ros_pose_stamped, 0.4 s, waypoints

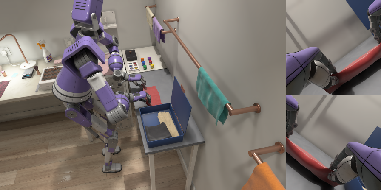R 375 -64 770, 53 9 -85, 83 14 53, 0, tips 15 39 124, 21 53 126, 4 53 125, -12 51 121. L 373 106 770, 53 -8 -85, -84 12 -53, 0, tips 15 -41 124, 21 -55 125, 3 -51 125, -12 -53 121. Base. Camera 232 -1134 1757, 8 75 -65, 99 -16 -6
right_pose: {position: {x: 0.3752, y: -0.0644, z: 0.7696}, orientation: {x: 0.620, y: 0.734, z: 0.214, w: 0.177}}
right_gripper: {position: 0.0000}
right_thumb: {thumb_x: 0.0152, thumb_y: 0.0391, thumb_z: 0.1243}
right_index: {index_x: 0.0214, index_y: 0.0533, index_z: 0.1258}
right_middle: {middle_x: 0.0039, middle_y: 0.0525, middle_z: 0.1254}
right_ring: {ring_x: -0.0122, ring_y: 0.0509, ring_z: 0.1208}
left_pose: {position: {x: 0.3731, y: 0.1056, z: 0.7697}, orientation: {x: -0.627, y: 0.728, z: -0.211, w: 0.180}}
left_gripper: {position: 0.0000}
left_thumb: {thumb_x: 0.0153, thumb_y: -0.0408, thumb_z: 0.1240}
left_index: {index_x: 0.0210, index_y: -0.0548, index_z: 0.1253}
left_middle: {middle_x: 0.0034, middle_y: -0.0514, middle_z: 0.1248}
left_ring: {ring_x: -0.0122, ring_y: -0.0533, ring_z: 0.1211}
base: {forward: 0.0000, left: 0.0000, turn_left: 0.000}

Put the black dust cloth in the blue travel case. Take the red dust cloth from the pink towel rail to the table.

right_pose: {position: {x: 0.3556, y: -0.0647, z: 0.7562}, orientation: {x: 0.617, y: 0.730, z: 0.225, w: 0.189}}
right_gripper: {position: 0.0001}
right_thumb: {thumb_x: 0.0161, thumb_y: 0.0469, thumb_z: 0.1221}
right_index: {index_x: 0.0208, index_y: 0.0465, index_z: 0.1238}
right_middle: {middle_x: 0.0041, middle_y: 0.0497, middle_z: 0.1241}
left_pose: {position: {x: 0.3542, y: 0.1057, z: 0.7565}, orientation: {x: -0.625, y: 0.724, z: -0.223, w: 0.189}}
left_thumb: {thumb_x: 0.0158, thumb_y: -0.0475, thumb_z: 0.1219}
left_index: {index_x: 0.0202, index_y: -0.0503, index_z: 0.1240}
left_middle: {middle_x: 0.0037, middle_y: -0.0490, middle_z: 0.1237}
left_ring: {ring_x: -0.0128, ring_y: -0.0524, ring_z: 0.1212}
base: {forward: 0.0000, left: -0.0002, turn_left: 0.000}
